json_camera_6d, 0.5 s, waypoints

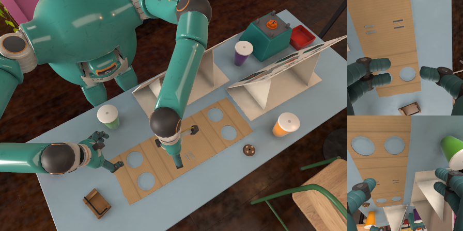R -204 117 775, 27 7 96, -59 -77 22, 87, tips 0 -53 145, 12 52 147, -12 52 147. L 3 115 766, 9 42 90, 31 85 -43, 37, tips 0 28 130, 12 -26 129, -12 -26 129. Base. Camera 1706, -1 -43 -90
{"right": {"position": [-0.204, 0.117, 0.775], "rotation": [-0.759, 0.629, 0.166, -0.592, -0.774, 0.225], "gripper": 0.087, "thumb": [0.000, -0.053, 0.145], "index": [0.012, 0.052, 0.147], "middle": [-0.012, 0.052, 0.147]}, "left": {"position": [0.003, 0.115, 0.766], "rotation": [0.947, -0.318, 0.050, 0.307, 0.849, -0.431], "gripper": 0.037, "thumb": [0.000, 0.028, 0.130], "index": [0.012, -0.026, 0.129], "middle": [-0.012, -0.026, 0.129]}, "base": [0.000, 0.000, 0.000]}

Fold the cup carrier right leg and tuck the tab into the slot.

{"right": {"position": [-0.242, 0.248, 0.837], "rotation": [-0.697, 0.686, 0.209, -0.582, -0.711, 0.394], "gripper": 0.088, "thumb": [0.000, -0.054, 0.146], "index": [0.012, 0.052, 0.147], "middle": [-0.012, 0.052, 0.147]}, "left": {"position": [-0.134, 0.186, 0.876], "rotation": [0.869, -0.454, 0.197, 0.495, 0.786, -0.370], "gripper": 0.045, "thumb": [0.000, 0.031, 0.130], "index": [0.012, -0.030, 0.130], "middle": [-0.012, -0.030, 0.130]}, "base": [0.000, 0.000, 0.000]}
